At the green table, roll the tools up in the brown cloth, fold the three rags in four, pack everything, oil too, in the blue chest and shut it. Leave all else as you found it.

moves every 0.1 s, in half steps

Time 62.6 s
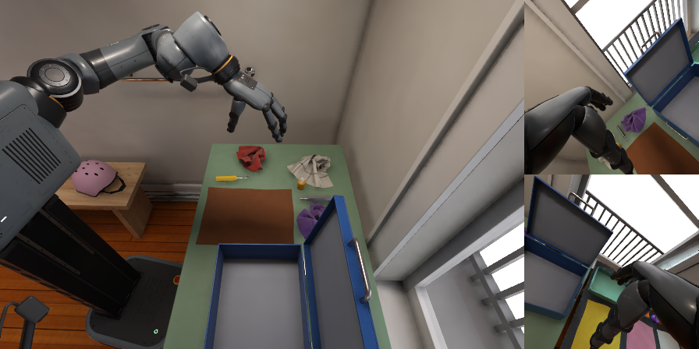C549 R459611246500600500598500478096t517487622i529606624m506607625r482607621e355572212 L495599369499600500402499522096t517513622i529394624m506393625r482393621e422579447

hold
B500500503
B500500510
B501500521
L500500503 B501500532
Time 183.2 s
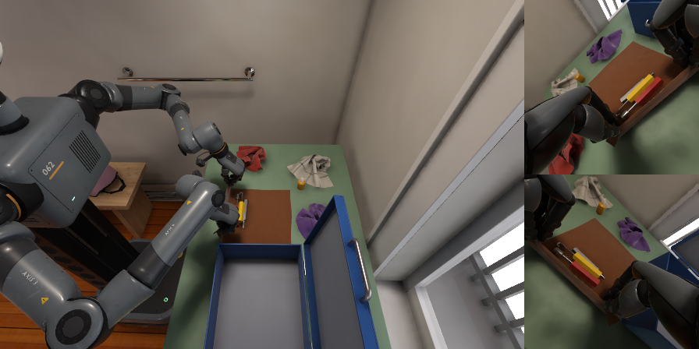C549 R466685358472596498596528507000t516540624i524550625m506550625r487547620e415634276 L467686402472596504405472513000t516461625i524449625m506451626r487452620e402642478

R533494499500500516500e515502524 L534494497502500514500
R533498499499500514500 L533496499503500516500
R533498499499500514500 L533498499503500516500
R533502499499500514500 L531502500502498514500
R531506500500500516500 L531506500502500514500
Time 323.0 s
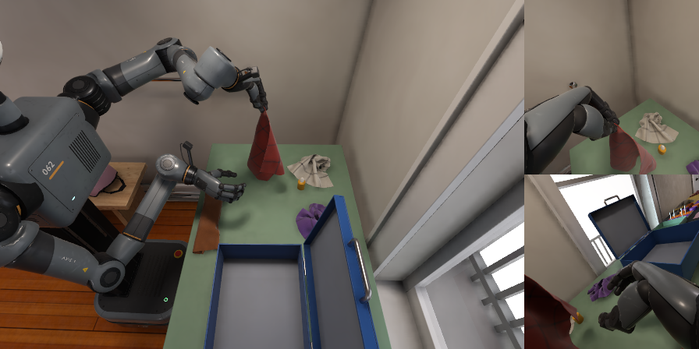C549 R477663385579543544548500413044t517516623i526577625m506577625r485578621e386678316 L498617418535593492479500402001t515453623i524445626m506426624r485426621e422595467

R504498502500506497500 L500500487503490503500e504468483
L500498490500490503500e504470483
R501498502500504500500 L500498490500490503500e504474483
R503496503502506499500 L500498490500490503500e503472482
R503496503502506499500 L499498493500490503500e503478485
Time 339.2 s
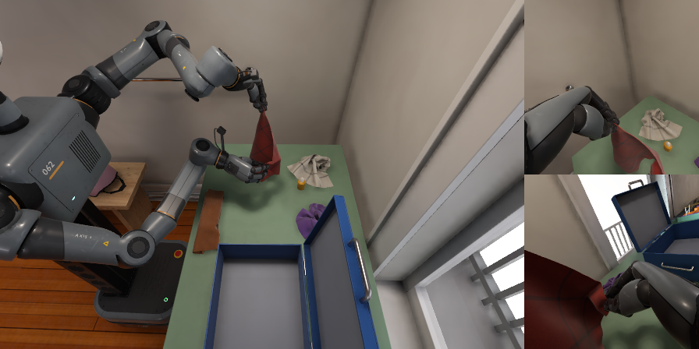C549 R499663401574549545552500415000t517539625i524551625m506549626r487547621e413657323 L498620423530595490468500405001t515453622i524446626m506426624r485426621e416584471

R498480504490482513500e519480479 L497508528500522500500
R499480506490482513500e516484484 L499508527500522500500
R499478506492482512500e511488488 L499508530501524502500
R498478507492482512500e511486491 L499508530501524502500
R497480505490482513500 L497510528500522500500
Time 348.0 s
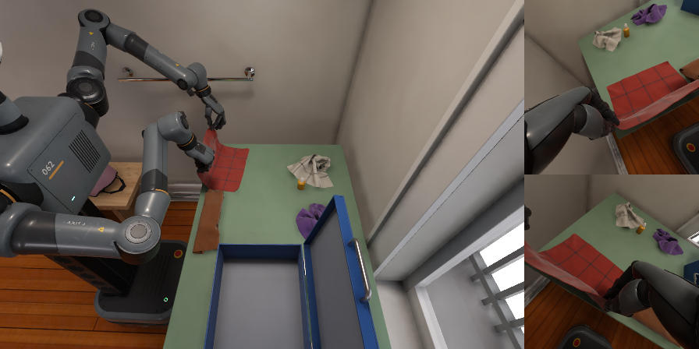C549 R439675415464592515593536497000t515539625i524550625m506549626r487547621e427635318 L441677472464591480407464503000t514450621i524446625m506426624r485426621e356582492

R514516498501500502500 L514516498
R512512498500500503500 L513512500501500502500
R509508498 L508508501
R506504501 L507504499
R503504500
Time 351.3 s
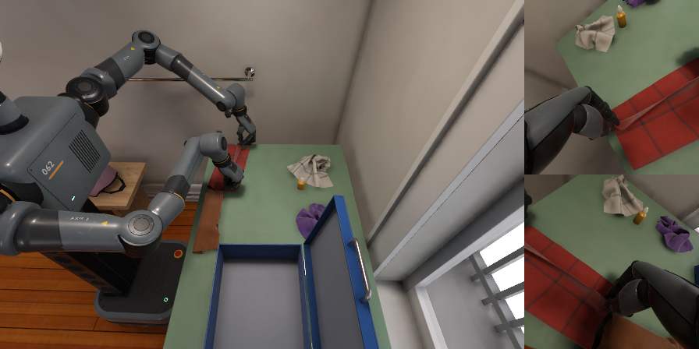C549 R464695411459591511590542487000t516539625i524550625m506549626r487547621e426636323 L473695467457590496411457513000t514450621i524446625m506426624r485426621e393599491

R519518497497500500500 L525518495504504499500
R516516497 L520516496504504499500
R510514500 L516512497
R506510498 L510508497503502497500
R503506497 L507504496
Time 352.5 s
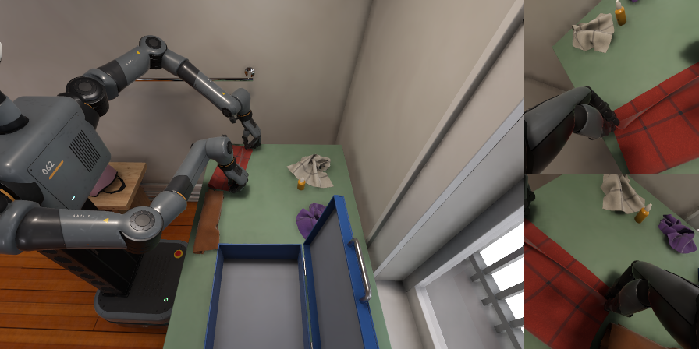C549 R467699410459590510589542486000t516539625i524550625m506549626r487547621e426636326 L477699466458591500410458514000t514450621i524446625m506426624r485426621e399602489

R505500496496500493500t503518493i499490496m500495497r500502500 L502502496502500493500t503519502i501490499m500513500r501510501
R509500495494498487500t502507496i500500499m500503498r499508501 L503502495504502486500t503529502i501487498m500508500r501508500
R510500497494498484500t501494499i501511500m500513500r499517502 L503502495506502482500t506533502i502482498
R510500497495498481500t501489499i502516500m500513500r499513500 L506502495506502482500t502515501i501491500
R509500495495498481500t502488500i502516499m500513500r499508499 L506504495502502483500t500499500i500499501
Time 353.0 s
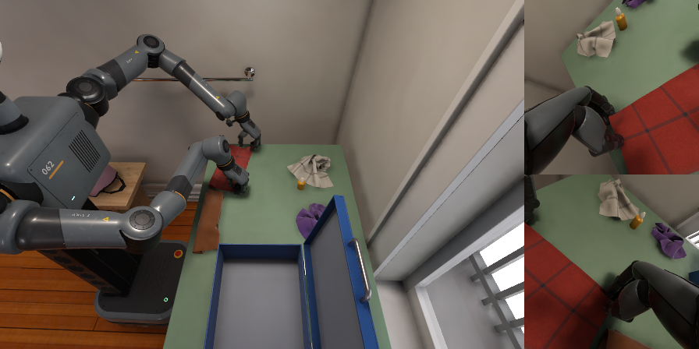C549 R470699409469595506594531486008t516535623i524558625m506560625r486561622e426636325 L479700465468595504406468514031t518480623i526431623m506434624r486434621e396602490

R509500495496500483500t500492500i501509499m500506499r500505499 L505504496500502482500
R507502496496500483500t500497500i500503500 L506504498500500482500t499495500
R507500499496500483500 L503504497497500481500t499497500
R507500499497500484500i500499500 L504502499496500483500i500501500
R504500499497500484500i500499500e503494497 L504502499496500483500t500499500
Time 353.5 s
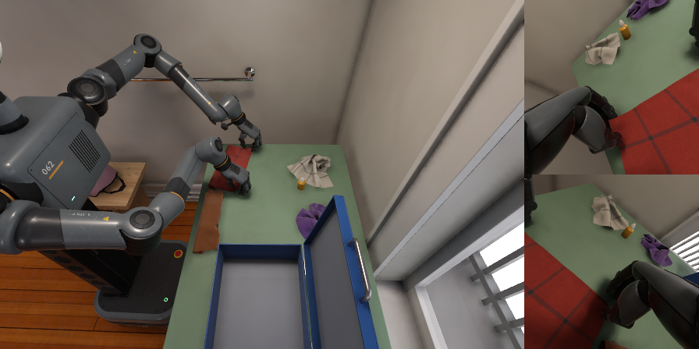C549 R472699408485599502598515485023t517527623i525567624m506566624r486566621e426636325 L481701464484599503402484515023t517473623i525433624m506434624r486434621e391602492

R502502499498500488500
Rt500501500
hold
hold
R504500499 L504500499500500497500
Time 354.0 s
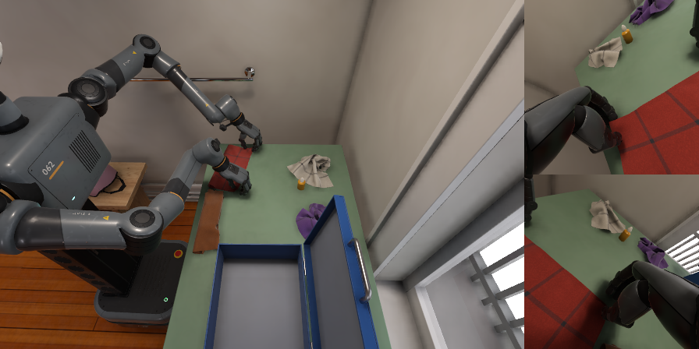C549 R473700408490599501598510485022t517528623i525566624m506566624r486566621e426635325 L482701464489599502402489515022t517472623i525434624m506434624r486434621e390603492

R510500500500500497500 L513500497499500496500
R520498499501500494500 L523498496499500493500
R526498497499500493500 L532498494500500490500
R532498494499500493500 L536492493500502490500
R532496492499502493500 L536484493498502491500
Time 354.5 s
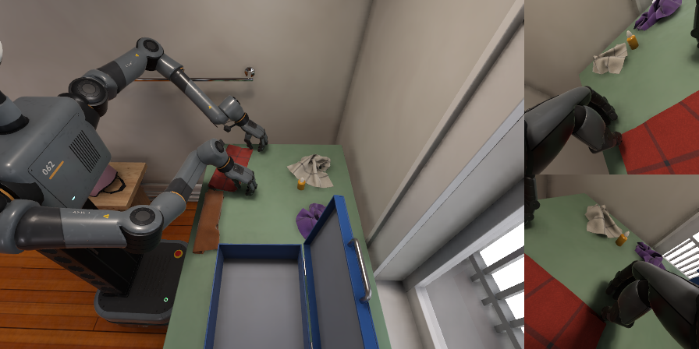C549 R480699407495600501599505485022t517528623i525566624m506566624r486566621e426635325 L489700463496600501401496516022t517472623i525434624m506434624r486434621e393605492

R529484491499500493500 L530468493498506491500e509488495
R526472491499500493500 L522454495499510493500
R521464488 L512454495499510496500
R515460487500500497500 L501466492499512498500
R511464485 L498472491500514500500
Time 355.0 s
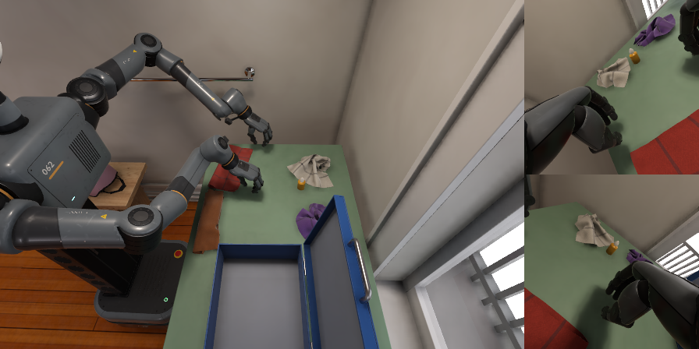C549 R486691404500600501599501484022t517528623i525566624m506566624r486566621e428632324 L493691461501600500403501525022t517472623i525434624m506434624r486434621e393601491

R509468482e509480480 L498474491501516502500
R506470476 L495476491501516502500
R505472472500498500500 L491476489500518500500
R506472469 L488478486500520500500
R503472466500498500500 L486480486500522500500
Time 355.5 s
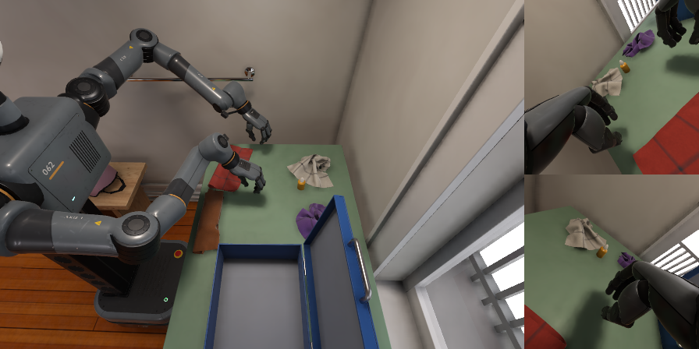C549 R487683397500600501599500486022t517528623i525566624m506566624r486566621e430628316 L491684458501600500409500541022t517472623i525434624m506434624r486434621e392597491

R502472465500498500500 L481484487500522500500
R502474462 L477488485500524500500
R501480463498498501500 L476492486501522502500
R500484469 L477496488501518502500
R501488479500498500500e499488477 L481498493498514501500
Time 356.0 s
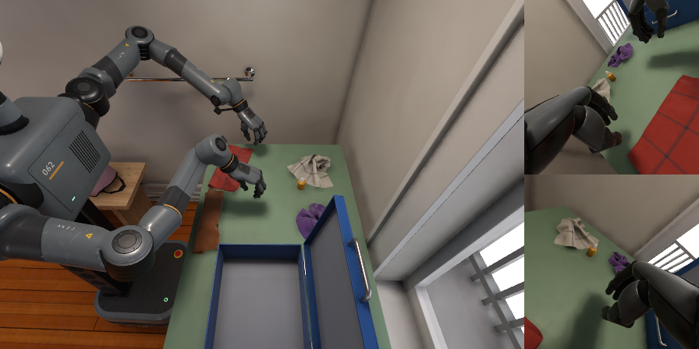C549 R487678388500600500599500487022t517528623i525566624m506566624r486566621e430625307 L486682455501600500418500558022t517472623i525434624m506434624r486434621e389595492

R500492484 L486500496498510501500
hold
hold
hold
L499500498500502500500t500506500i501494500m500494500r499494500
L496500495500506500500t500512500i501488500m500489500r499488500
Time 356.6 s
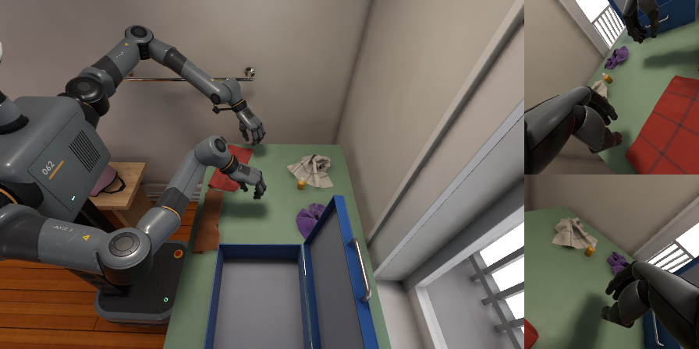C549 R488677387500600501599500488022t517528623i525566624m506566624r486566621e430624304 L485682455500600500420500561025t517474624i525433624m506432624r486432621e388595492

L491500492500512500500t500513500i501487500m500488500r499487500
L487500490500518500500
L484500487500522500500
L482502484500526500500r500499500
L480504483500530500500
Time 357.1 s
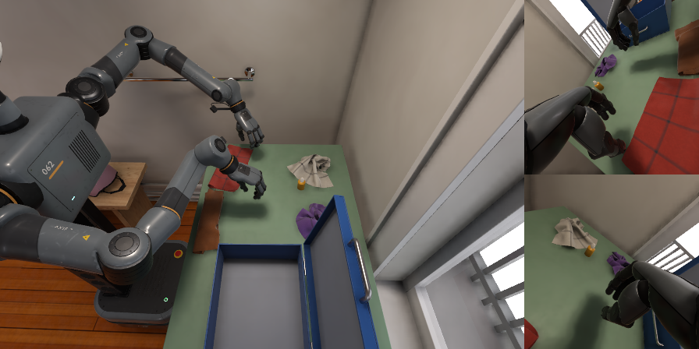C549 R487677387500600500599500488022t517528623i525566624m506566624r486566621e430624304 L481682452501600500432500573050t517486624i527420624m506420624r484420621e388595492

L480506483500532500500
L479508484501532502500
L479508484501532502500
L479508484500532500500
L479510484498532501500
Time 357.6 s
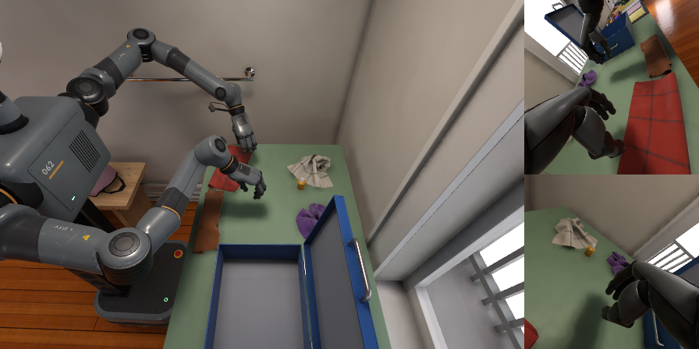C549 R487677387500600501599500488022t517528623i525566624m506566624r486566621e430624304 L475684447501600500457500590050t517487623i527420624m506420624r484420621e390597492

L479510484500532503500e513502494
L477512485501532502500
L480512485500532500500
L480512485500532500500
L480514485500530500500
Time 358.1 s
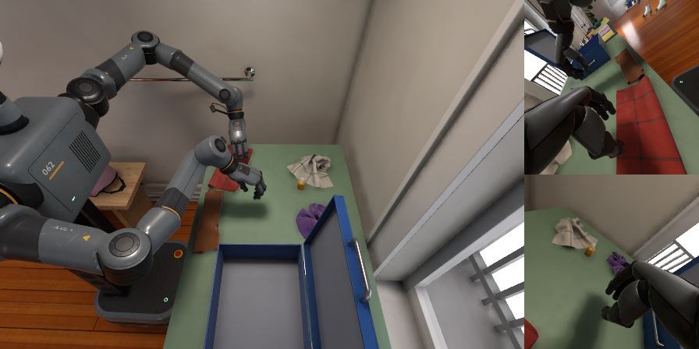C549 R487677387500600501599500488022t517528623i525566624m506566624r486566621e430624304 L470687443500600500486500599050t517487623i527420624m506420624r484420621e394599490

L479516487501532502500
L479518487501534502500
L477520485500536500500
L479528487500534500500
L481532490500528500500
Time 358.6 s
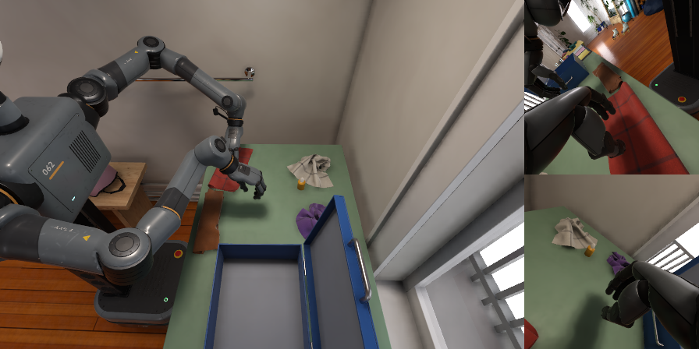C549 R487677387500600501599500488022t517528623i525566624m506566624r486566621e430624304 L464693439500600500517500598050t517487623i527420624m506420624r484420621e398603489

L488534495500518500500
L493534495501510502500
L496530498
L499520498500500500500e509504495
L500510500
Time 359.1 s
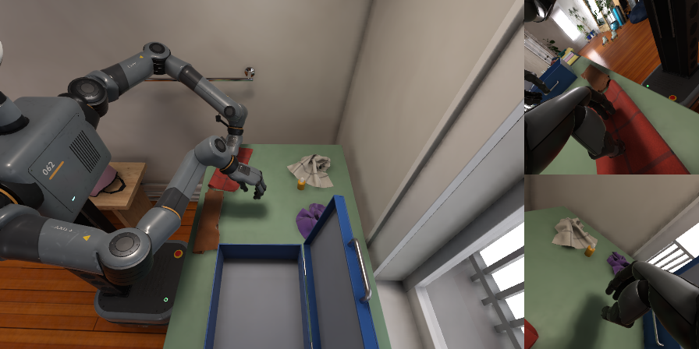C549 R488677387500600500599500488022t517528623i525566624m506566624r486566621e430624304 L462701439499600500526500596050t517487623i527420624m506420624r484420621e401607487

hold
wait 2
L500500500
L500504500
L500506500
L500506500
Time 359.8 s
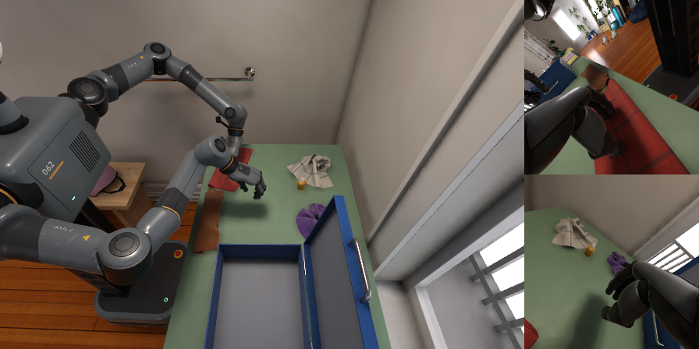C549 R487677387500600501599500488022t517528623i525566624m506566624r486566621e430624304 L462702438500600500526500597050t517487623i527420624m506420624r484420621e402608487

L500506500
L500506500
L500506500
hold
L500506500
hold
Li500500501m500499501
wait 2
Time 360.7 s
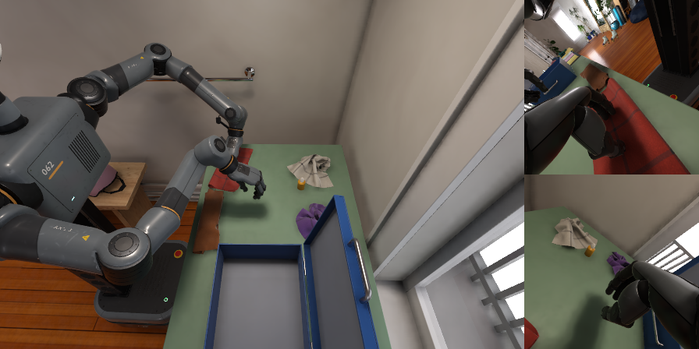C549 R487677387500600501599500488022t517528623i525566624m506566624r486566621e430624304 L462703438500600500526500597050t517487623i527421625m506421625r484420621e402608487

L498506501500500500500t500495500i500505500m500505500r500505500
L498506501496500501500
L500506503496500501500t500495500i499506500m500505500r500505500
Lt500495500i499506500m500505500r500505500
Li499506500m500505500r500505500
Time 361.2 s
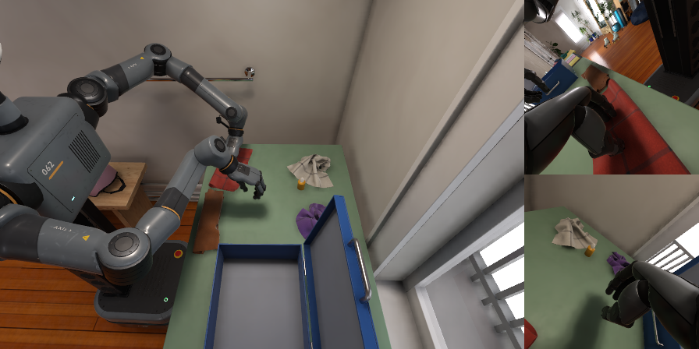C549 R487677387500600501599500488022t517528623i525566624m506566624r486566621e430624304 L462703439500600497526503596040t517484624i526427625m506427625r485426621e402609487

Lt500495500i499507500m500505500r500505500
Lt500495500i499507500m500505500r500505500
Lt500495500i499507500m500505500r500505500
Lt500494500i499507499m500505500r500505500
Lt500494500i499508499m500505500r500505500
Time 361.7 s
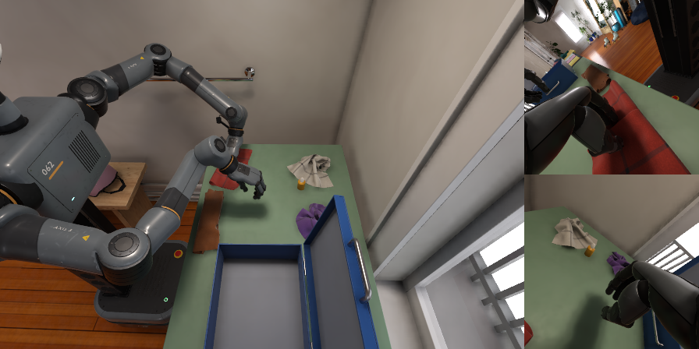C549 R487677387500600501599500488022t517528623i525566624m506566624r486566621e430624304 L462703439500600497526502596028t516480624i525436625m506435625r486434621e402609487

Lt501494500i499507500m500505500r500505500
L499506498t501493500m500505500r500505500
Lt501492500i499506500m500505500r500505500
Lt501492500i499507500m500505500r500505500
L498506501t500492499i499507499m500506500r500505500
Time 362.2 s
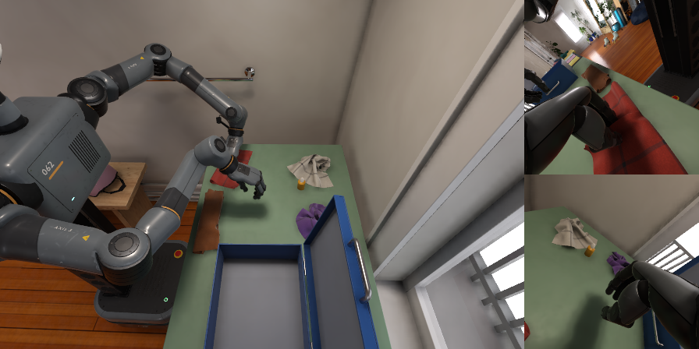C549 R487677387500600501599500488022t517528623i525566624m506566624r486566621e430624304 L462703438500600498526502596012t517473624i524445626m506442625r486442621e402609487

Lt500492499i499507498m500506499r500505500
Lt500492499m500506499r500505500
Lt500496500m500505500r500505500
Lt501499500m500505500r500505500
Lt501494498m500501499r500505500
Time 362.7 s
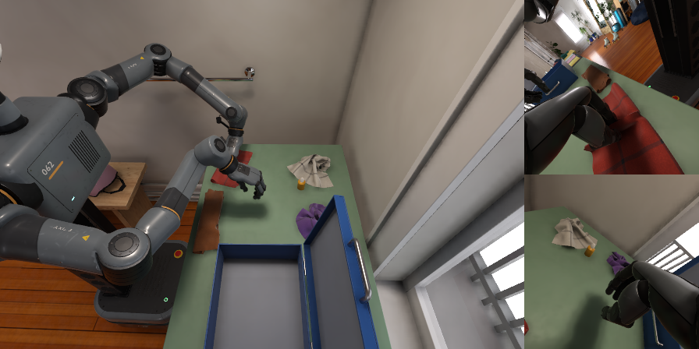C549 R487677387500600501599500488022t517528623i525566624m506566624r486566621e430624304 L462703438500600497526503596003t516469624i524450625m506449625r487449621e402609487

Lt501487497i500506498m500503498
Lt502481495i499509497m500504498
Lt502480494i499510496m500505497
hold
Lm500506497
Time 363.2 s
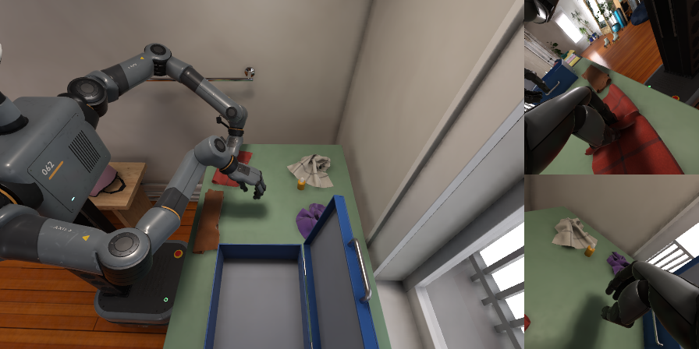C549 R487677387500600501599500488022t517528623i525566624m506566624r486566621e430624304 L462703438500600497526503596001t516466624i524450625m506448625r487452621e402609487

Li499511496
hold
hold
L500502500
L498500501
L498496501
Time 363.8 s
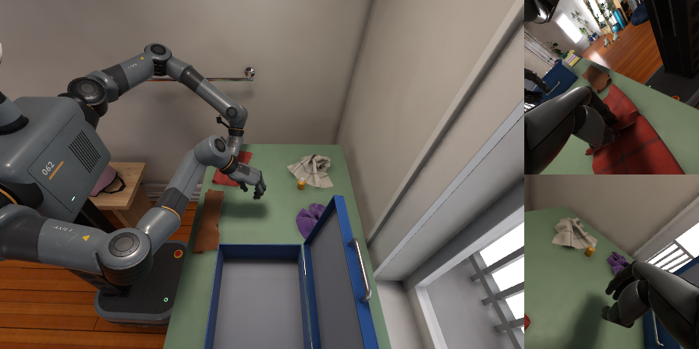C549 R487677387500600501599500488022t517528623i525566624m506566624r486566621e430624304 L462702438500600497526503596001t516466624i524450625m506449625r487452621e402609487

L498490501
L497482500503500500500
L499476498
L500472500503498500500
L500470500
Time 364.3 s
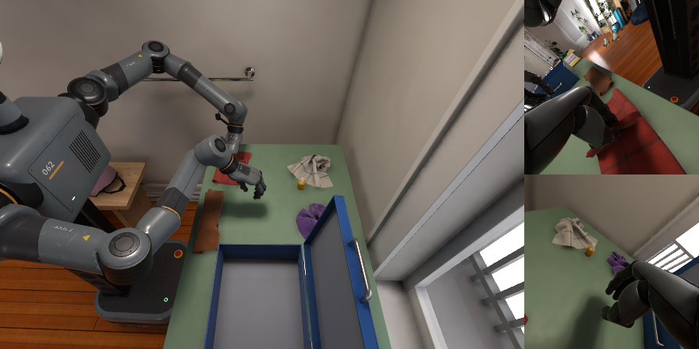C549 R487677387500600501599500488022t517528623i525566624m506566624r486566621e430624304 L462697439499600499526501597000t516466624i524450625m506449625r487452621e400606488

L500470500
L498470501500498500500
L498470501
L497470500500498500500
L498470501501496502500
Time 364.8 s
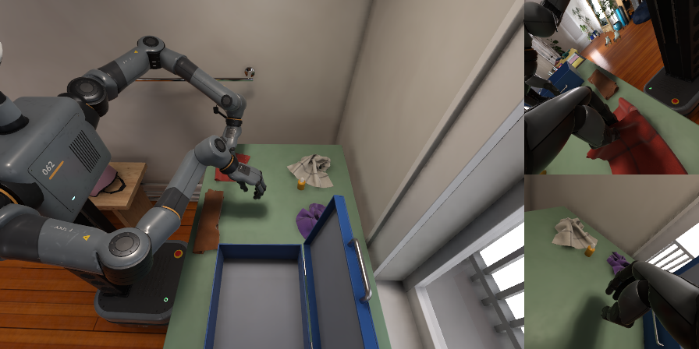C549 R487677387500600501599500488022t517528623i525566624m506566624r486566621e430624304 L462689439499600499524501597000t516466624i524450625m506449625r487452621e397602489

L498470504500496500500
L497468505500496500500
L495468507500494500500
L494470505500494500500
L495472507500494500500
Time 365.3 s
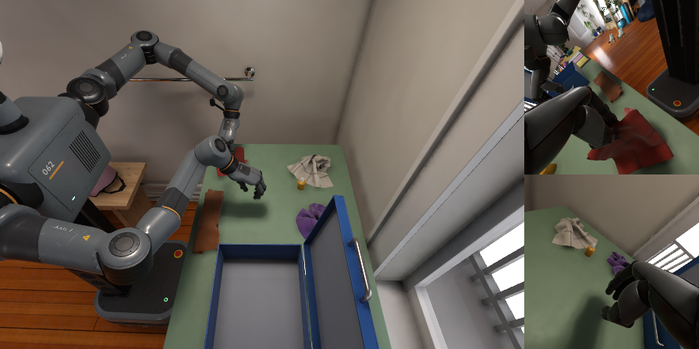C549 R487677387500600501599500488022t517528623i525566624m506566624r486566621e430624304 L461681440500600500519500598000t516466624i524450625m506449625r487452621e393598491

L495474507500494500500
L495476509500494500500
L493478514500494500500
L492480515500494500500
L490482516500494500500
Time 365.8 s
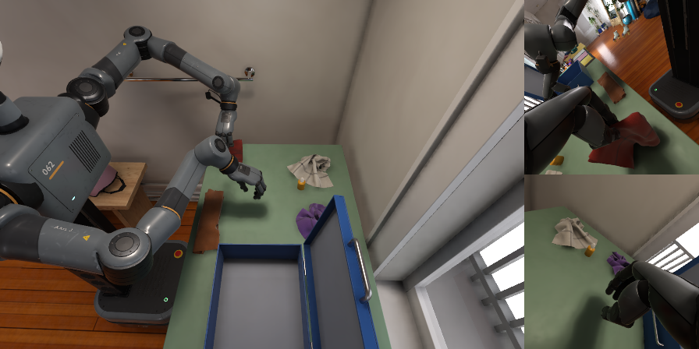C549 R487677387500600501599500488022t517528623i525566624m506566624r486566621e430624304 L459675443500600500514500599000t516466624i524450625m506449625r487452621e388595492

L489484522501494502500
L489486525500494503500
L489488522498494501500
L490492519500494500500
L492494515
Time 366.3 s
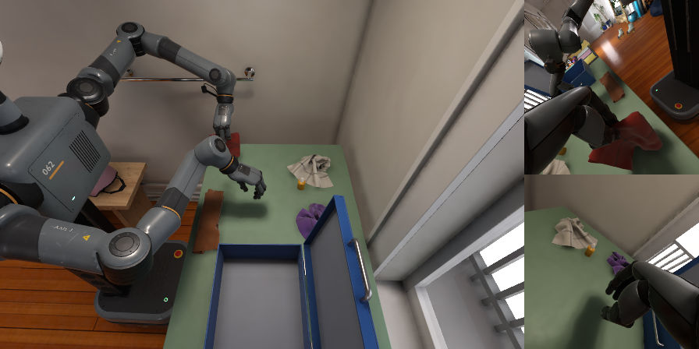C549 R487677387500600501599500488022t517528623i525566624m506566624r486566621e430624304 L457671449499600500508500600000t516466624i524450625m506449625r487452621e383592493

L495496512500498500500
L498498507500498500500
hold
hold
hold
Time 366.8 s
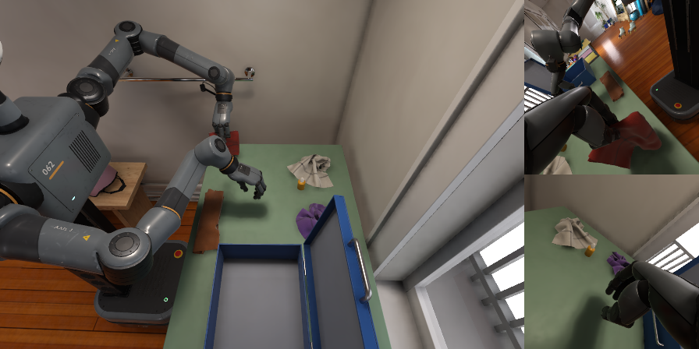C549 R487677387500600500599500488022t517528623i525566624m506566624r486566621e430624304 L456671451499600500507500600000t516466624i524450625m506449625r487452621e381592493

hold
hold
hold
hold
hold
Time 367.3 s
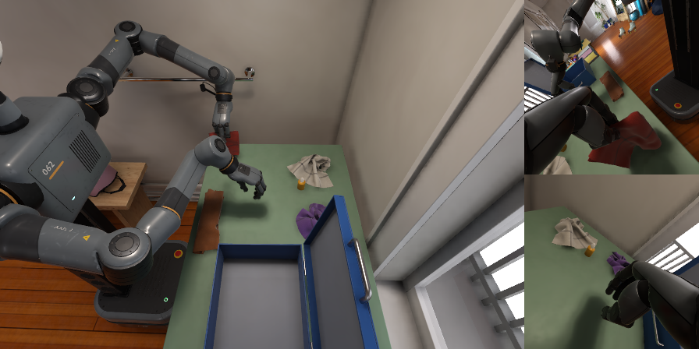C549 R487677387500600500599500488022t517528623i525566624m506566624r486566621e430624304 L456671451499600500507500600000t516466624i524450625m506449625r487452621e381592493

hold
hold
hold
hold
hold
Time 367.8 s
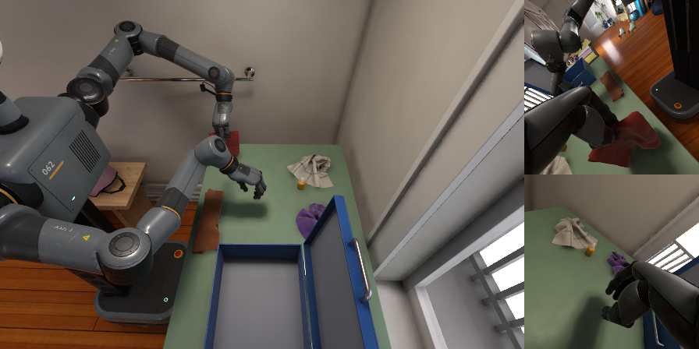C549 R487677387500600500599500488022t517528623i525566624m506566624r486566621e430624304 L456671451499600500507500600000t516466624i524450625m506449625r487452621e381592493

hold
hold
hold
hold
L498498507502500499500
L497498515506498498500
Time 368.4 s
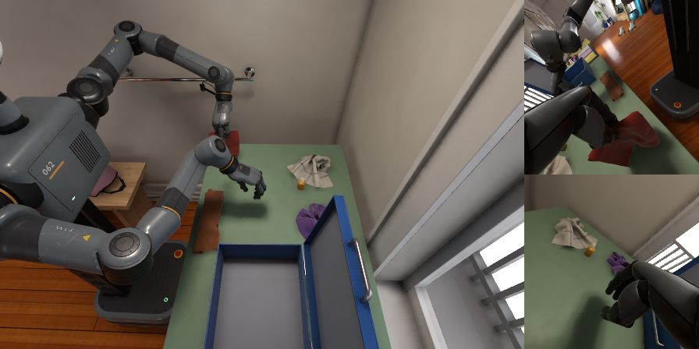C549 R488677387500600501599500488022t517528623i525566624m506566624r486566621e430624304 L456671452500600501507499600000t516466624i524450625m506449625r487452621e381591493

L498500525510496500500
L497502534514496498500
L497502534517498499500
L497502531517498499500
L498502525517498499500
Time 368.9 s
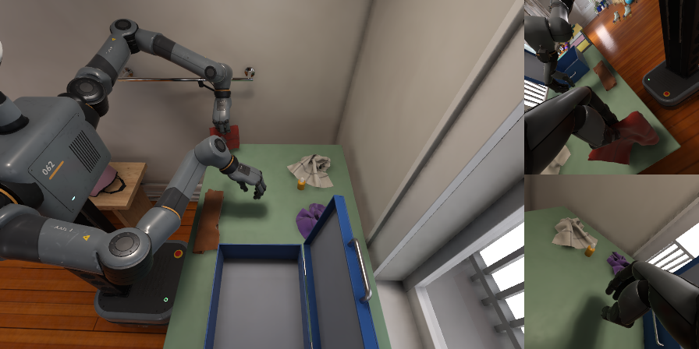C549 R487677387500600500599500488022t517528623i525566624m506566624r486566621e430624304 L455671461501599514504486599000t516466624i524450625m506449625r487452621e378590494

L497504521517498499500
L497504518516500500500
L497506515516500500500
L497508513517500499500
L498510510517500499500
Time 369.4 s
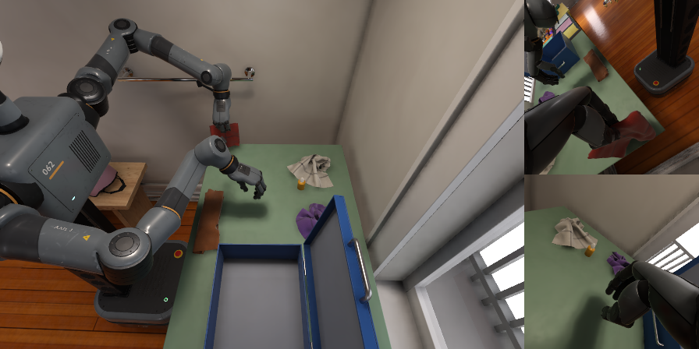C549 R488677387500600500599500488022t517528623i525566624m506566624r486566621e430624304 L454673465501596529503471596000t516466624i524450625m506449625r487452621e377590494

L498508504513500500500
L498504501508500501500
L500502500
L500500500502500499500
hold
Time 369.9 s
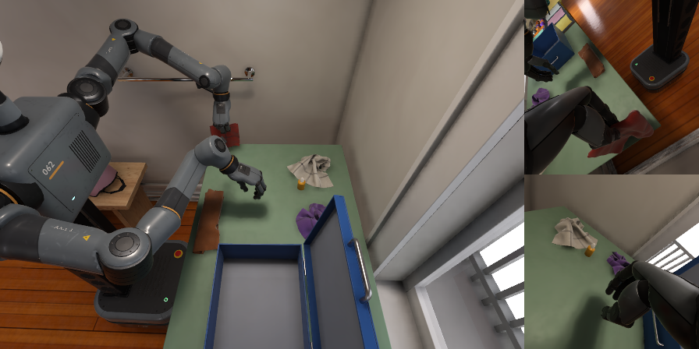C549 R488677387500600500599500488022t517528623i525566624m506566624r486566621e430624304 L454674466501594534503465594000t516466624i524450625m506449625r487452621e378590494

hold
hold
L499502496
L499504493503500500500
L500506487506500501500
L499510483506500501500
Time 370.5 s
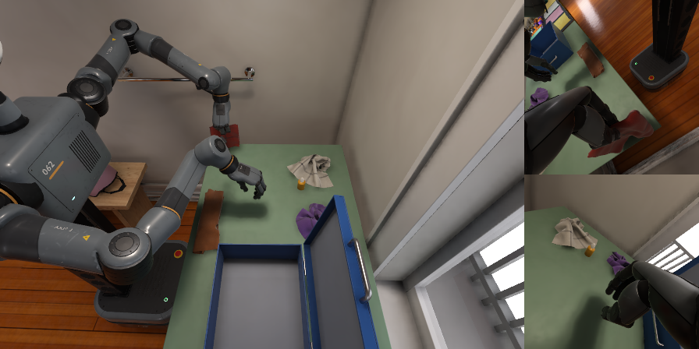C549 R487677387500600500599500488022t517528623i525566624m506566624r486566621e430624304 L454675465501593536503464593000t516466624i524450625m506449625r487452621e378590494

L499514477507500499500
L498516473510500500500
L497518468510500500500
L499520467510500500500e520504496
L499520467507500499500
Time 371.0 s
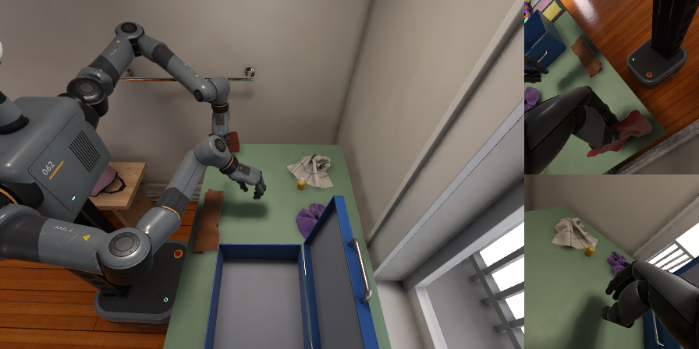C549 R487677387500600500599500488022t517528623i525566624m506566624r486566621e430624304 L454679458501590544503456590000t516466624i524450625m506449625r487452621e383593493

L499518467507500499500
L497522468507498499500
L497522466506500501500
L499522467504500499500
L499520470
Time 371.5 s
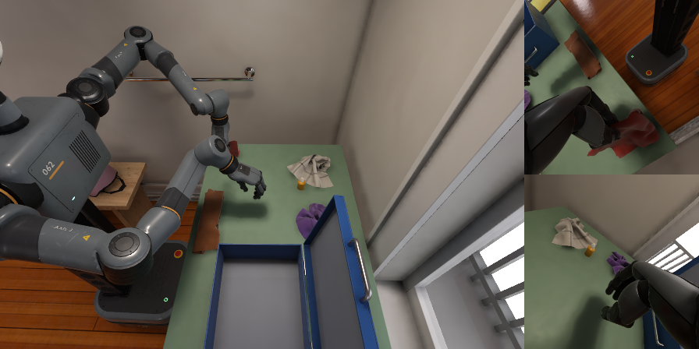C549 R487677387500600500599500488022t517528623i525566624m506566624r486566621e430624304 L453685449501587549503451587000t516466624i524450625m506449625r487452621e389596492

L497522468502500499500
L497522468
L499522470
L500522472
L500522472
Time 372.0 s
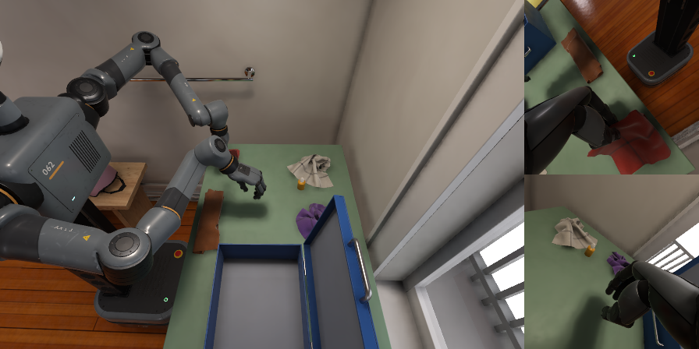C549 R487677387500600500599500488022t517528623i525566624m506566624r486566621e430624304 L453691441501587550503450587000t516466624i524450625m506449625r487452621e394600490

L500522469
L499522467
L497520468
L499518470
L500518472
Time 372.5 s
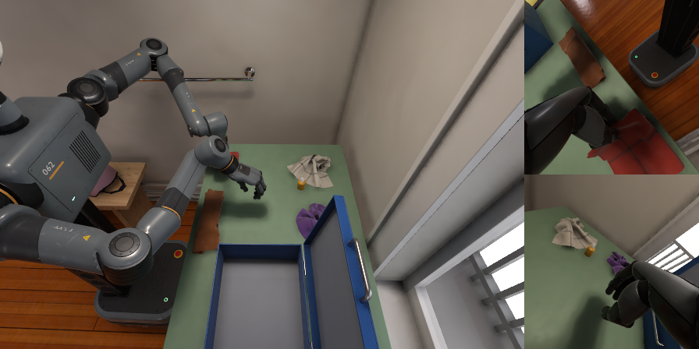C549 R487677387500600500599500488022t517528623i525566624m506566624r486566621e430624304 L453696433501587550503450587000t516466624i524450625m506449625r487452621e400605488

L499514477
L499510483
L500506487
L500504490
hold
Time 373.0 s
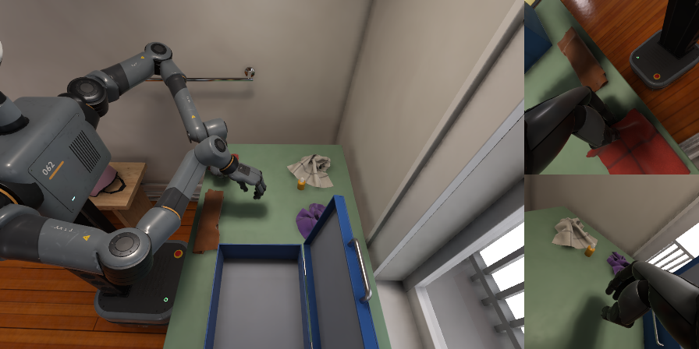C549 R487677387500600500599500488022t517528623i525566624m506566624r486566621e430624304 L453699428502587549503451587000t516466624i524450625m506449625r487452621e403608486

hold
hold
hold
L500498497496500501500t503484495i499508497m500503498r500498500
L499498493488500502500t502494498i500497500m500494500r499492500
L499498493484500500500t501506499i501485501m500487500r498482501
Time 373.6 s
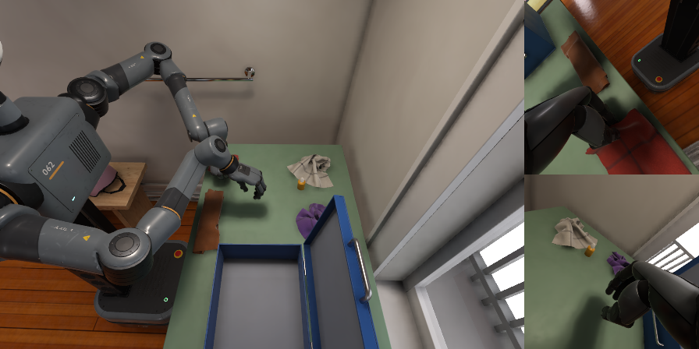C549 R488677387500600501599500488022t517528623i525566624m506566624r486566621e430624304 L453699427501589545503455589002t516466624i524449625m506445625r487447621e402607487

L499498493484500500500t501510500i502484501m500486500r498481500
L499500493486502502500t500512500i502482499m500487500
L499500493486502502500t500507500i501490499r499493499
L499500493484500500500t500502500
L499500496484500500500m500499500r500499500
